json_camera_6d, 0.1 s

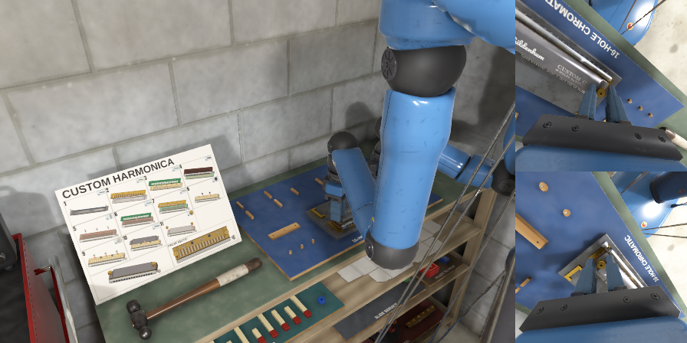R 377 69 1184, 5 86 51, 5 51 -86, 21. L 233 123 1110, 5 86 51, -53 46 -71, 21. Base. Camera 757, -5 -86 -51
{"right": {"position": [0.377, 0.069, 1.184], "rotation": [0.998, -0.066, 0.024, 0.054, 0.507, -0.860], "gripper": 0.021}, "left": {"position": [0.233, 0.123, 1.110], "rotation": [0.846, 0.238, -0.476, -0.530, 0.456, -0.715], "gripper": 0.021}, "base": [0.000, 0.000, 0.000]}

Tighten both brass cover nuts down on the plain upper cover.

{"right": {"position": [0.377, 0.069, 1.184], "rotation": [0.867, -0.287, 0.408, 0.496, 0.421, -0.759], "gripper": 0.021}, "left": {"position": [0.233, 0.124, 1.110], "rotation": [0.989, 0.032, -0.144, -0.140, 0.512, -0.847], "gripper": 0.021}, "base": [0.000, 0.000, 0.000]}
